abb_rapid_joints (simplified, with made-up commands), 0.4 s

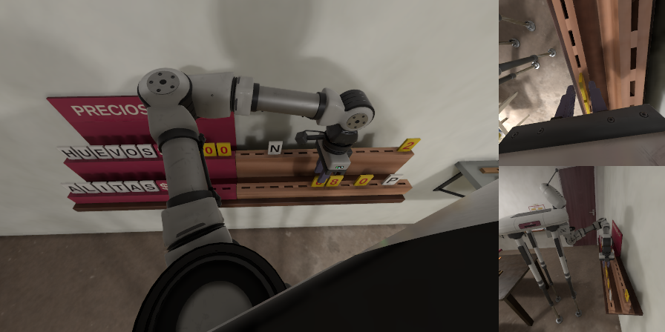R joints -3 106 88 120 75 84 -5, 455 -351 967, -1 1 -100, 93 -37 -1, 26. Torso joints 642. Base. Head -23 52. Camera 239 -29 1426, 56 -24 -79, -39 -92 0
MoveAbsJ [-3.3,105.7,88.0,120.4,74.8,83.8,-5.0], v10, fine, tool0;
g_MoveTo 26.1;
Set_torso [641.6];
Set_base [0.0,0.0,0.0];
Set_head [-22.9,52.2];

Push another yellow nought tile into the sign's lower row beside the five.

MoveAbsJ [-2.0,103.8,91.6,120.7,78.4,81.4,-6.1], v80, fine, tool0;
Set_base [0.0,-0.1,0.0];
Set_head [-22.8,52.2];
